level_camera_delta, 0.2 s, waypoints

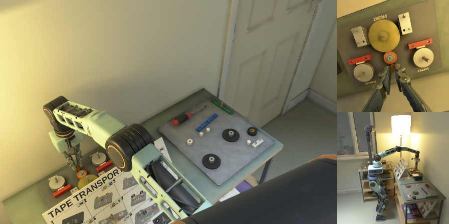R -345 963 719, 0 100 1, -78 0 -63, 12. Base. Camera 1056, 0 70 72, 100 0 0

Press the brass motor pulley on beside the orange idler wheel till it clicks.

R500500500500500500495 B500500500
